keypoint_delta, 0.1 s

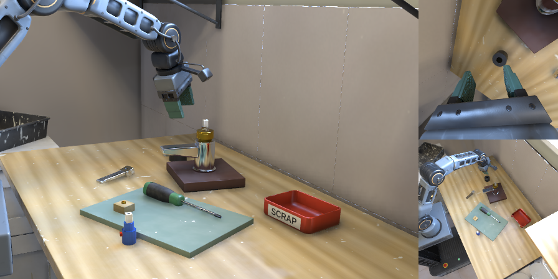R -65 249 1298, 25 93 27, -34 34 -87, 57. Camera 1244, 1 25 97, 100 -2 0

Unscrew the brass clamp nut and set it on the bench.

R515484488514510471461501503
